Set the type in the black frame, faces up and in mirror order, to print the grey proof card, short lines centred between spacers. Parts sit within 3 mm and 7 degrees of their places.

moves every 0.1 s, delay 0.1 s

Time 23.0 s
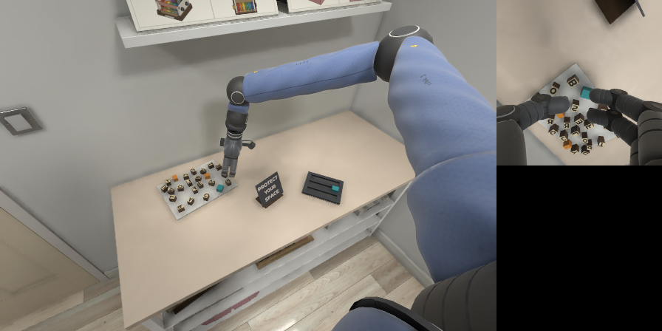C545 R476674417484599498495498400024t500475659i515523661m485522660e585548386

R444519500501494501500e447518509
R443513502501494501500
R443511502501494501500
R443510501501494501500
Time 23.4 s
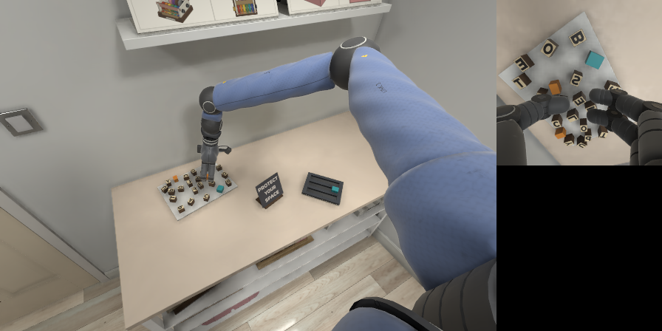C545 R452682418483599497505498400024t500475659i515523661m485522660e561554390

R444506502501494501500e443509499
R444505501500494501500e441507496
R443504501500494501500
R447505501501494501500
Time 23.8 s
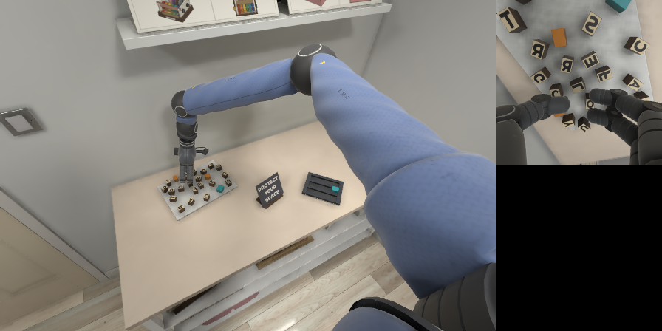C545 R428686419483598495514497401024t500476659i515523661m485522660e537557390

R454506501501495501500
R464506501501496501500
R475508500501497501500
R485507500
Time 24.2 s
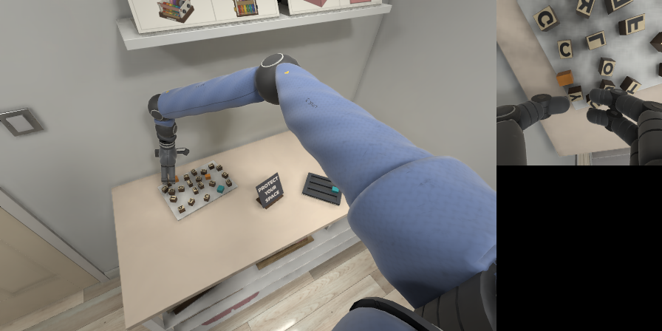C545 R409689420482598493522497402024t500476659i515523661m485522660e517561386

R492505499500499500500
R496502499
hold
hold
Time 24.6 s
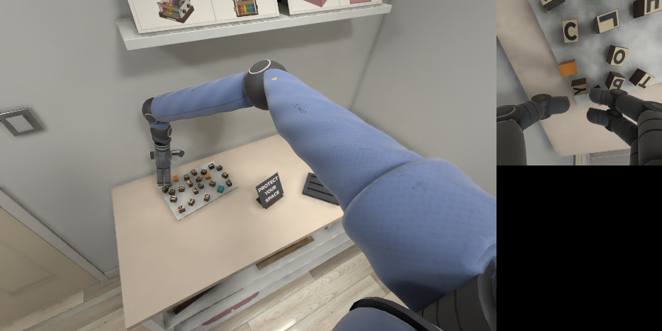C545 R404692420482598492524497403024t500476659i515523661m485522660e511564384

hold
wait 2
R500499499
R501499499
hold
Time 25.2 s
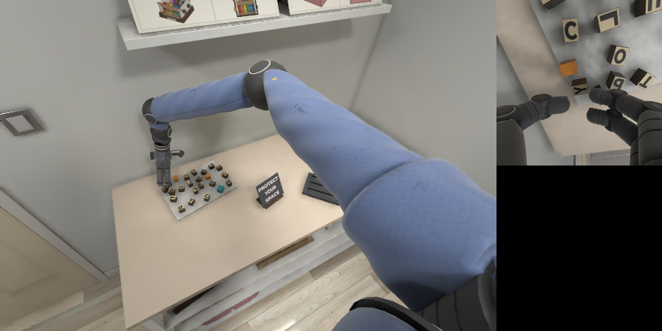C545 R404692421482598493524497403024t500476659i515523661m485522660e511564384

hold
hold
R500502498
R500506498
R500508498
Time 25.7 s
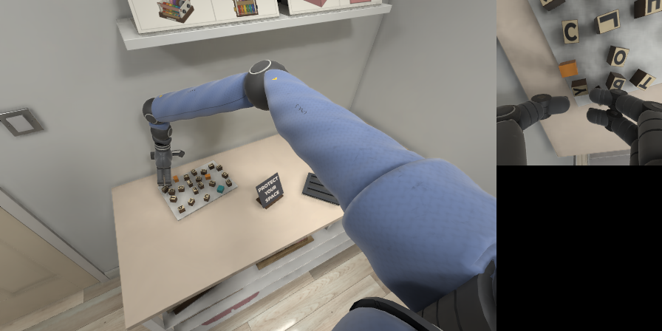C545 R404693421482598493524497403024t500476659i515523661m485522660e512564384

R500507498
R500505498501499500500
R500503498
R500501499500500500500
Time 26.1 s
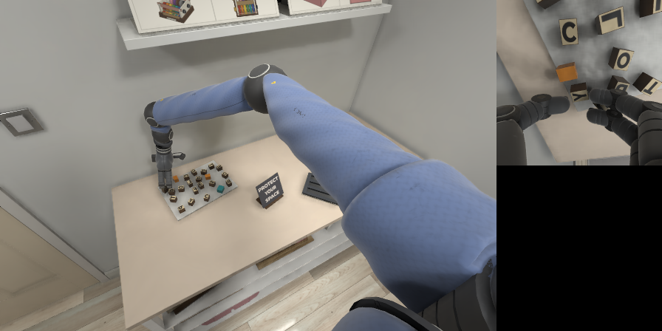C545 R405696420482598493524497403024t500476659i515523661m485522660e511566384

hold
hold
hold
Rt500507500i500494500m500495501
hold
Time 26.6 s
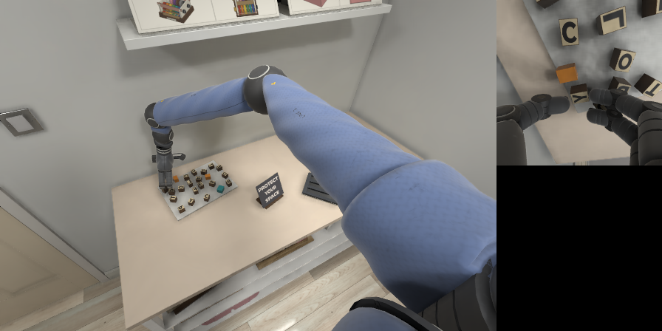C545 R405697420482598493524497403024t500476659i515522661m485522660e511567384

Ri500494500m500495500
Rt500500499i500498498m500500499
Rt500501497i500497497m500500498
Rt500503497i500496497m500499499
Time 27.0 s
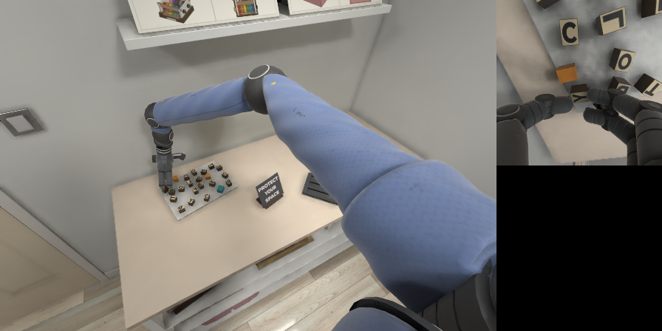C545 R405697421482598493524497403017t500479659i515519661m485517660e511567384

R499498498
R499496498
R500492499m500499500
R500488499
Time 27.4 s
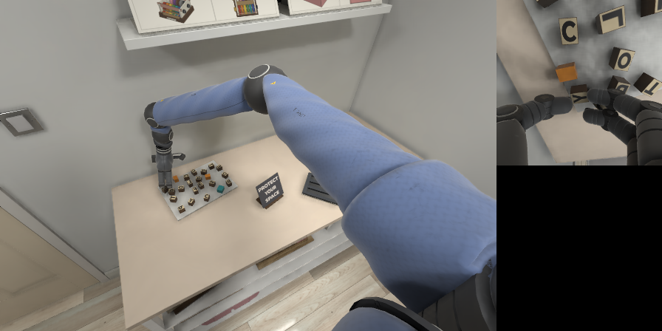C545 R404696420482598493524497403016t500479658i515520660m485516659e511566384

R500485498
R499481498
R502479499
R508479499500501500500
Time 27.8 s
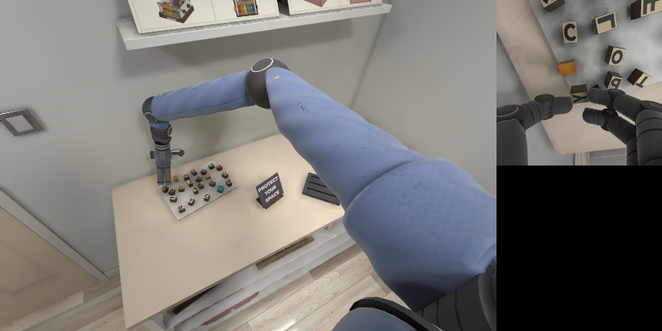C545 R404690420482598493524498403016t500479658i515520660m485516659e513563385

R518483498500503500500
R529487498500504500500e529490508
R540490498500505500500
R548492497500507499500
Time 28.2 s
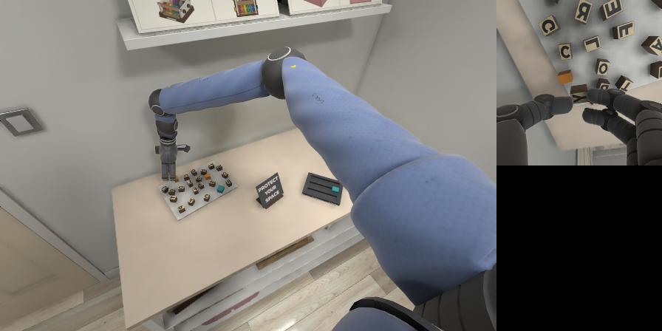C545 R414683420482598494520498402016t500479658i515520660m485516659e522558387

R553494497500508499500
R554494497501508499500
R554493497501507500500
R554491497500507500500
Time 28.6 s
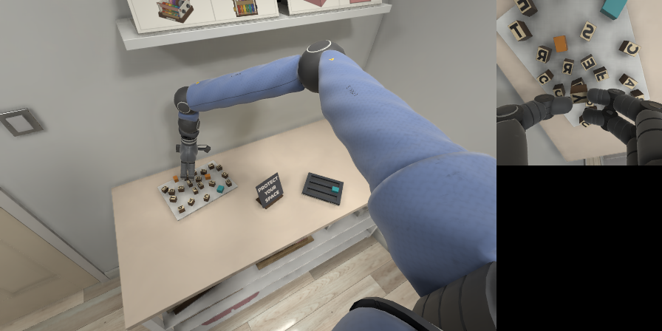C545 R436681419482598498509500400016t500479658i515520660m485516659e545555390

R554489497500507499500e550491498
R553488497500508499500e549490496
R553485496500508499500e551490494
R554482497500508499500e553491491
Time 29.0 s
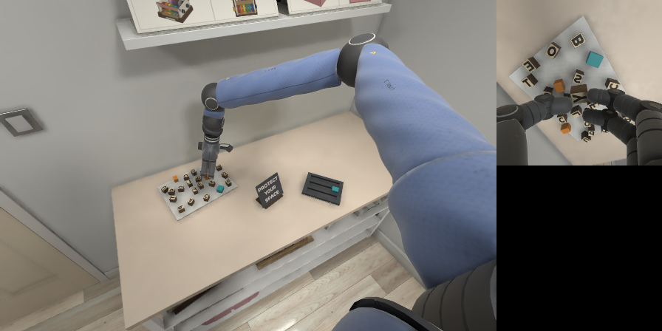C545 R459677418482598501497500400016t500479658i515520660m485516659e568551390

R554478497500507499500e551488489
R555478496499507499500e550489487
R553474498500508499500
R553479497500508499500
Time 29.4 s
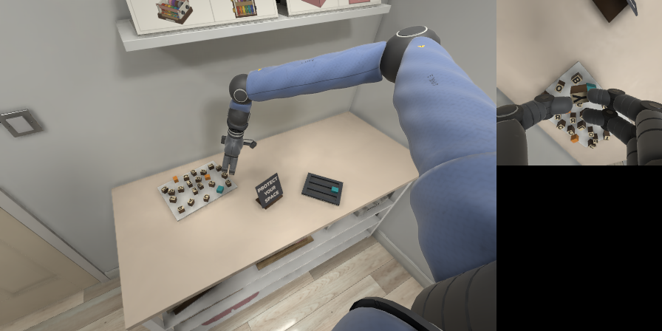C545 R482669418482598503486501401016t500479658i515520660m485516659e591547385

R554482497500507499500
R554485497500507499500e545493479
R553491497500508499500
R553496497500508499500
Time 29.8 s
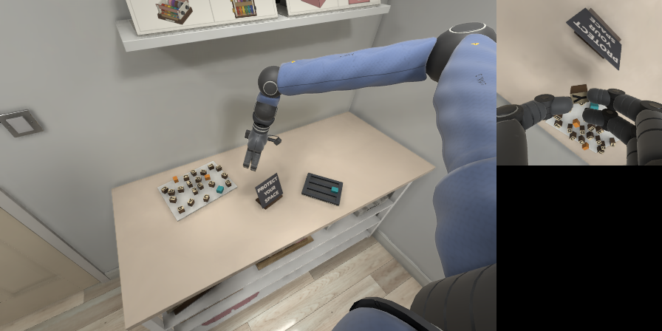C545 R505661417484598506475502403016t500479658i515520660m485516659e612542376

R554498497500508499500
R554499497500507498500e540503475
R554500497500507498500e538503474
R553503497500508499500e538505472
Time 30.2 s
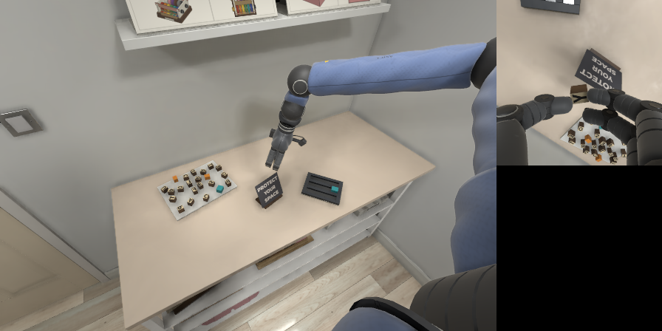C545 R528661416486599508464502407016t500479658i515520660m485516659e631543365

R553509496500508499500e537508471
R554514497500508499500e533510472
R554519497501508499500e532513471
R554521497501508499500e530513471
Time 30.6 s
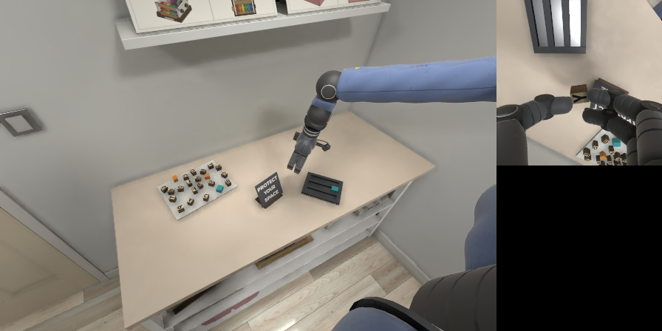C545 R551666416487599510454503411016t500479658i515520660m485516659e646545353

R554522497500508499500e527512472
R554521497501507499500e525511472
R550522497501507499500
R544522497501506499500
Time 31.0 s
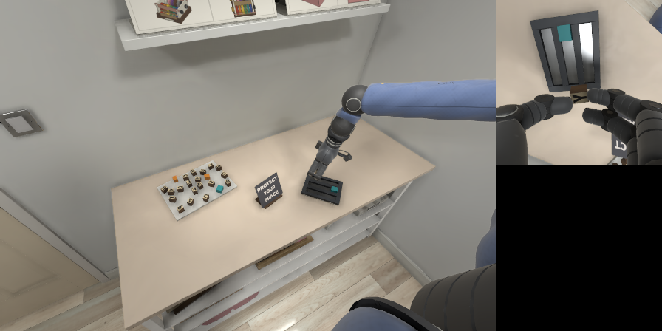C545 R574676415489599512444504417016t500479658i515520660m485516659e658551341

R533523498500505499500
R523522498500504499500
R514520498
R508516499501501499500
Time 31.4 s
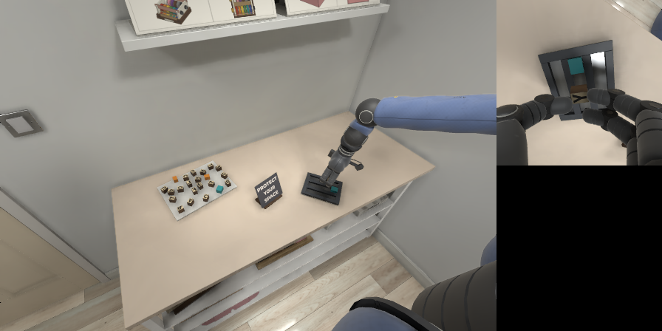C545 R587687415491599512439504421016t500479658i515520660m485516659e663554334

R503510499
hold
R499499498
hold
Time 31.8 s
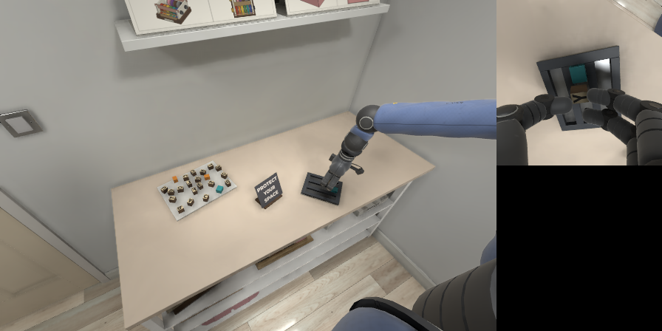C545 R589691415492599513438505421016t500479658i515520660m485516659e663556334

hold
hold
hold
R498498499
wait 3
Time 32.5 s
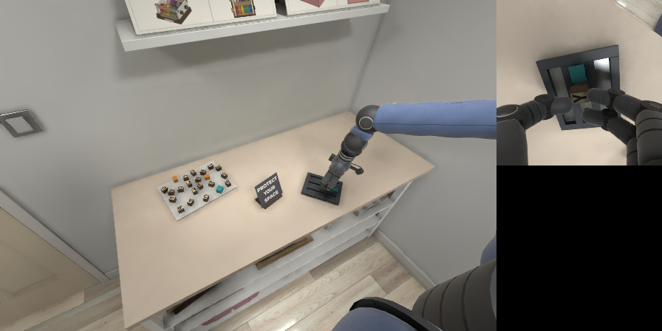C545 R588691415492599513438505421016t500479658i515520660m485516659e663556334

R500502499500497502500
R500506499500495503500
R500507498500496502500
R500507498
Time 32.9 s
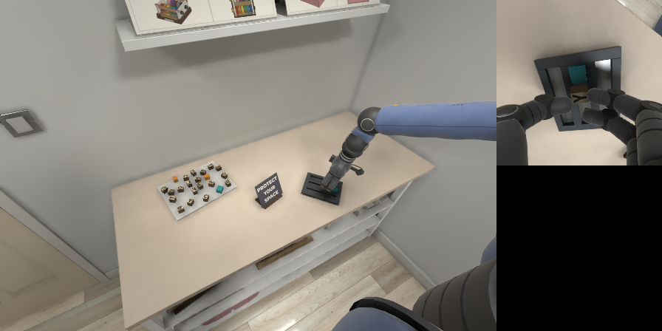C545 R588693415488599512442503419016t500479658i515520660m485516659e664557334

R500505498
R500502499
R499500498
hold
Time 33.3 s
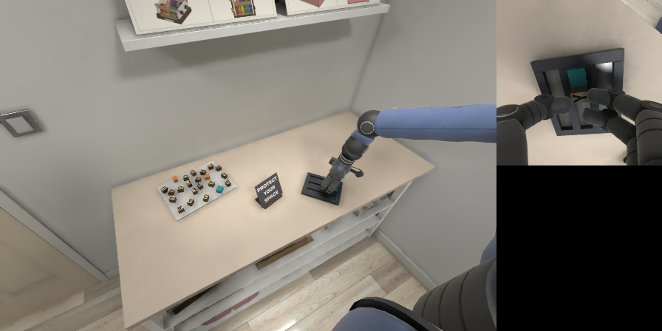C545 R589695414488599512442503418016t500479658i515520660m485516659e664557334

R499500498499500500500
R500500500497500501500
R500501500497500502500
R500503500497500502500e495499507
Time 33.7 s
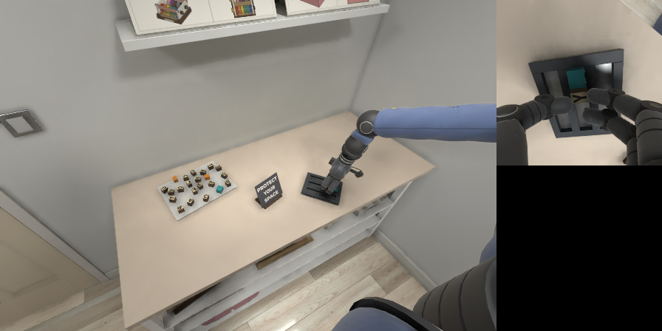C545 R588696414487599509442500418016t500479658i515520660m485516659e663558335

R500503499
R500501500499500500500
Rt500503499i500494498
hold
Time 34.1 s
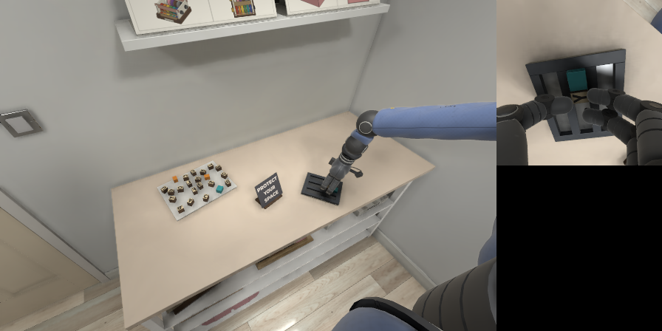C545 R589698414486599507442498418016t500480658i515520660m485516659e662557336

Rm500499500
hold
R499499499i500496498
Rt500501500i500499500m500501500
Rt500499500i500501500
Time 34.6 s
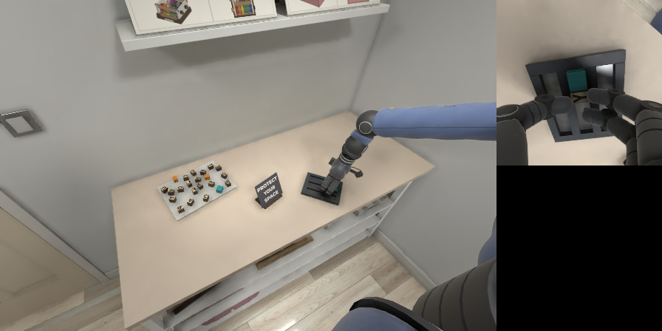C545 R589698414486599507442498418015t500480659i515520661m485515659e662557337

Rt500497500i500502500m500503500
Rt500496500i500504500m500504500
Ri500503500m500505500
Rm500504501
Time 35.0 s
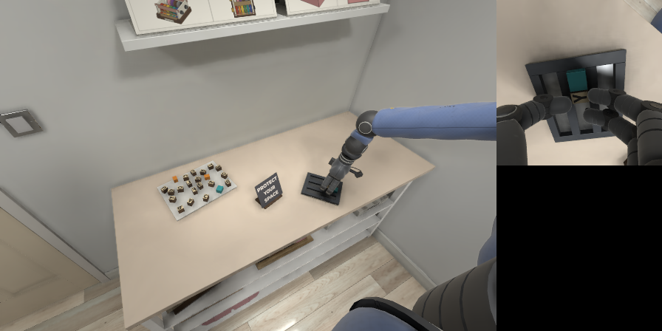C545 R589698415486599507442498418020t500477659i515521661m485517659e662557337

Rm500503501
Ri500500499
R500496498
R500493498
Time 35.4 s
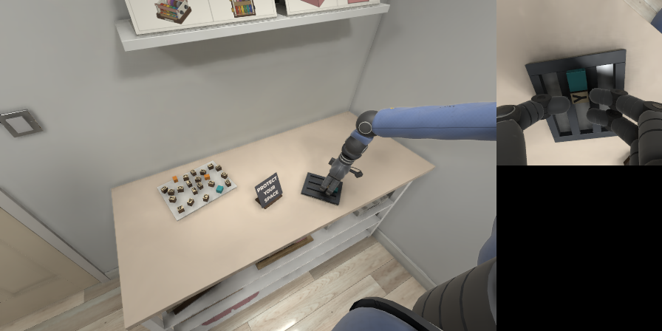C545 R589698414486599507442498418024t500476659i515523660m485522660e662557337

R499488499m500501500
R498483499
R493473500500498500500
R487463501500495500500
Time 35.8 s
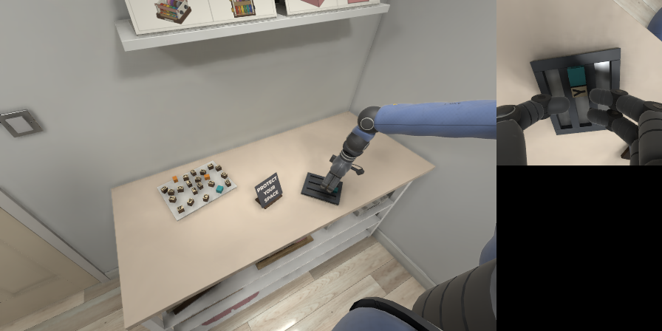C545 R588693414486599507443498418025t500475659i515523660m485522660e663556335

R475462503500491500500
R464468504499488500500e484488520
R453473507499484500500
R446473509500481500500
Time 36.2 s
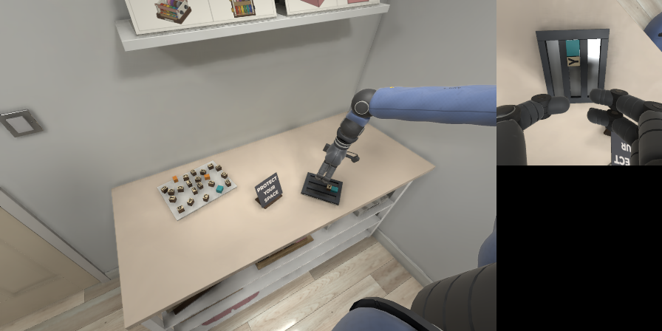C545 R577678416485599505455497411025t500475659i515523660m485522660e660552338

R442474508500480500500
R443475507500480500500e466487534
R443475507500481501500e462486534
R443475508500481501500e461486533
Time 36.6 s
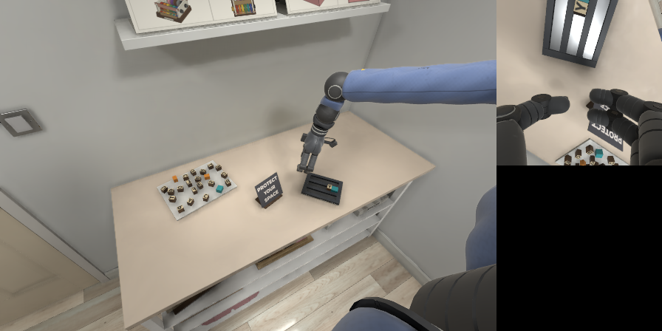C545 R553668420484599500483498402025t500475659i515523660m485522660e648546352

R443480508500480501500e457488533
R443486508500480500500
R443492507500480500500
R443496508500480501500
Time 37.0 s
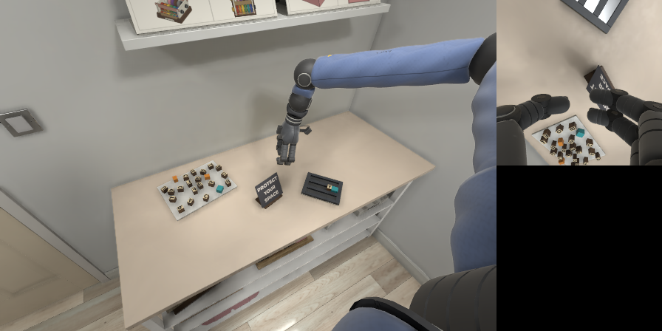C545 R529661424484599495512497401025t500475659i515523660m485522660e630541366

R444503507500481501500e449500528
R444507507500481501500e444500527
R443513508501481501500e442504525
R443520508501480501500e437511524
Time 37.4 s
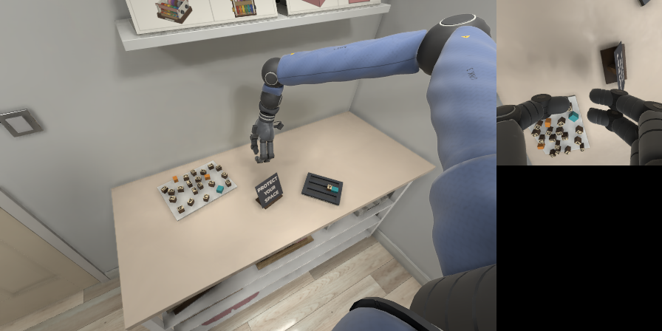C545 R506664427485598490540497408025t500475659i515523660m485522660e607539378

R443526507500480501500e436514521
R444529507501481501500
R450529506501483500500
R458525506501486500500
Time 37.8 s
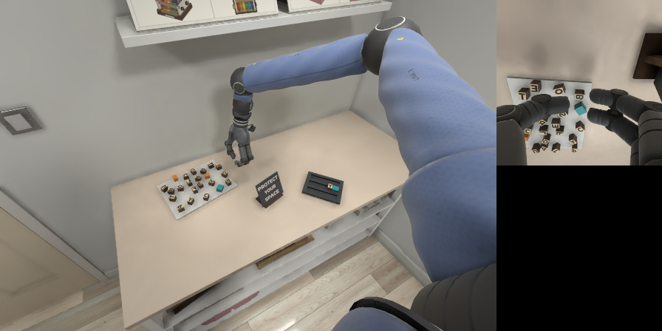C545 R483674431488598486564497424025t500475659i515523660m485522660e581542387

R470526503501490501500
R480525502501493501500
R490525501
R494523499501498500500
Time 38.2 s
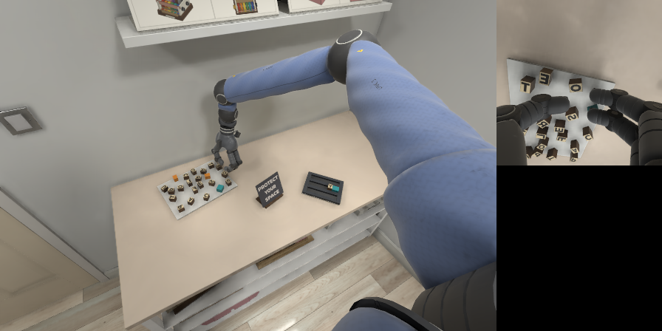C545 R471686432489598484575497434025t500475659i515523660m485522660e563549390

R498514499
R498503499
hold
hold
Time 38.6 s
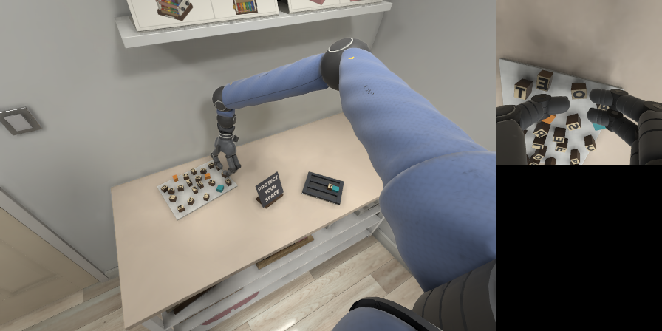C545 R470691432490598484575497434025t500475659i515523660m485522660e559553390

hold
hold
R500499499
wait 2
R500498498
hold
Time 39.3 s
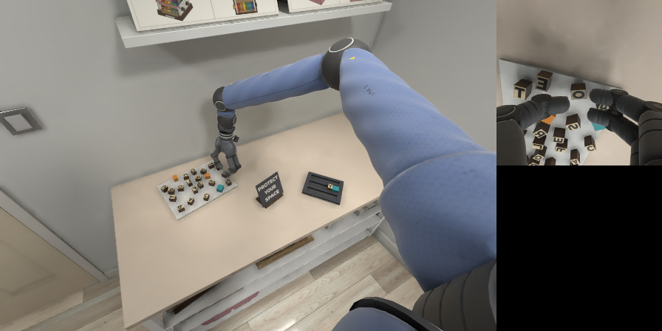C545 R470691433489598484575498434025t500475659i515523660m485522660e560554390

hold
R499500498
R498500498
R497501497
R497501497
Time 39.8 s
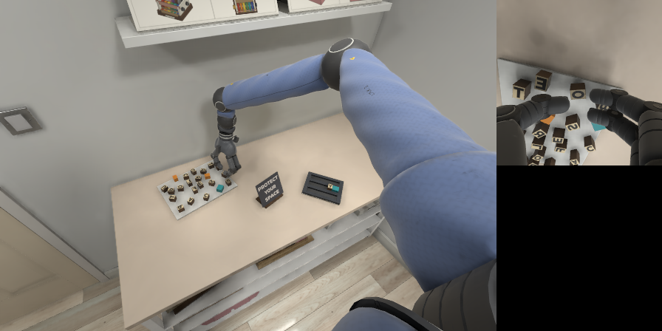C545 R470691432489598484575498434025t500475659i515523660m485522660e560554390

R498503498
R498503499
R499504498
R499504499
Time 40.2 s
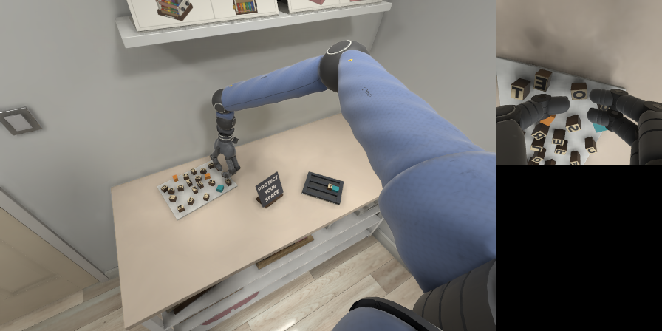C545 R469693432490598484575498434025t500475659i515523660m485522660e559555390

R500503499
R500502499500499500500
hold
R499500499500500500500
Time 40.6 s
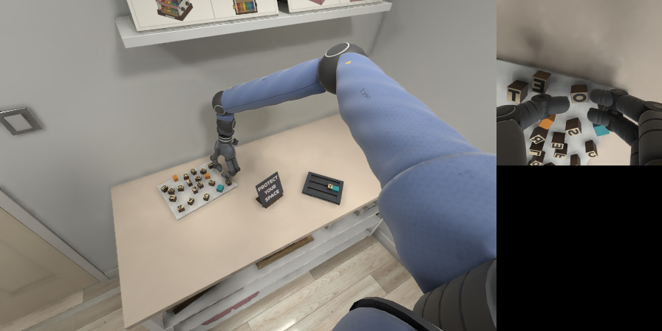C545 R469695432490598484576498435025t500475659i515523660m485522660e558556390

hold
hold
R500498498
hold
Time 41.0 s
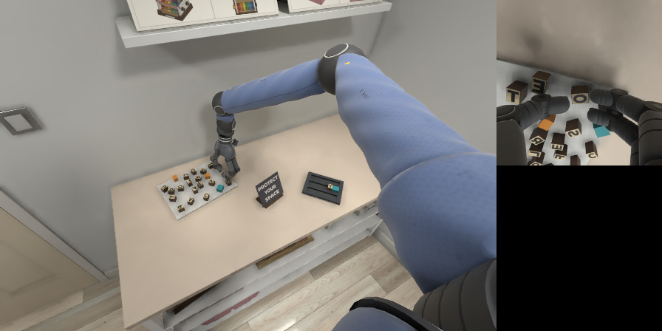C545 R469696432490598484576497435025t500475659i515523660m485522660e558557390

Rt500505500i500496500m500496500
Ri500495500m500495500
Rt500505500m500495500
Rt500503500i500495500m500496500
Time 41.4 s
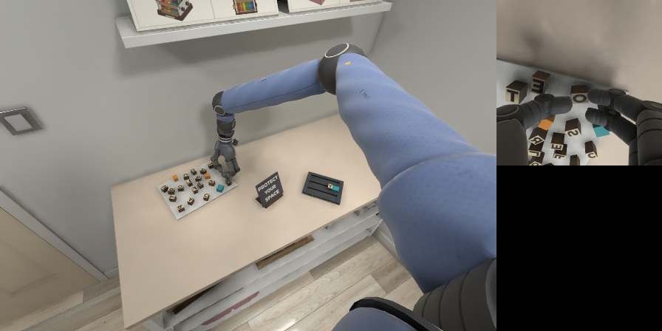C545 R469695432489598484576498435018t500479659i515520660m485519660e558556390

Rt500500499i500499499m500500499
Rt500501498i500497498m500500499
Rt500502497m500500499
R499496499t500504498i500496499m500498500
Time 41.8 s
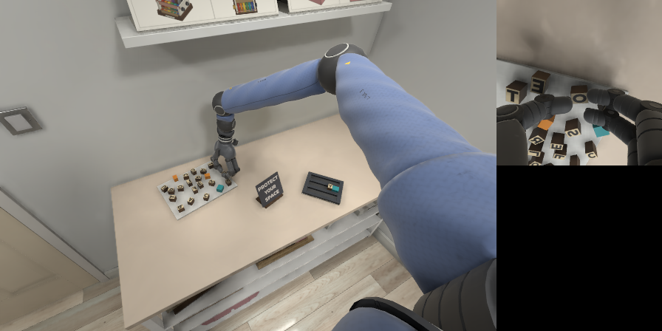C545 R469696432490598484576498435017t500479659i515519660m485517659e558556390

R499494499
R500490499t500503499
R500487499t500503499i500495498m500499500
R500482499i500494497m500499500
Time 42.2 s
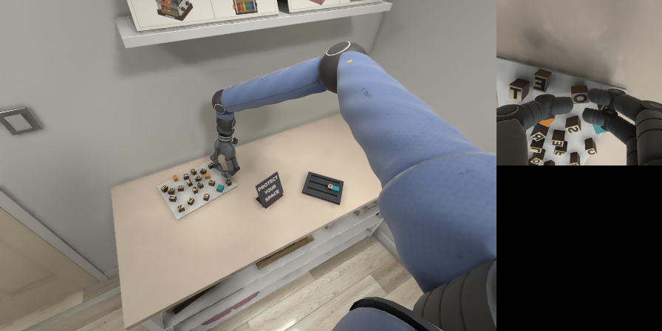C545 R469693432490598484576498435015t500480658i515520661m485515659e559555390

R500478498
R505468497500502500500
R512459497500504500500
R524462496500508500500
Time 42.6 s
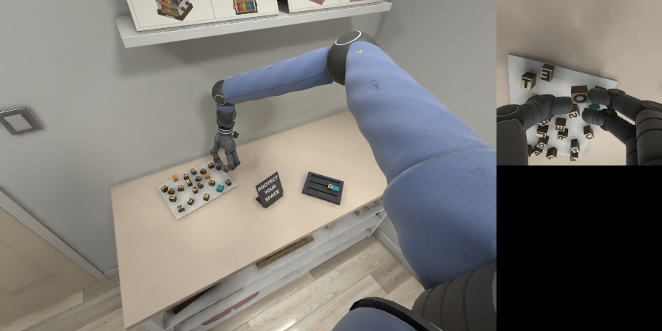C545 R471682431489598485574498433015t500480658i515520661m485515659e562550390

R534472494500512500500
R545480492500516500500e554491490
R551483491500518500500
R554482491500518500500
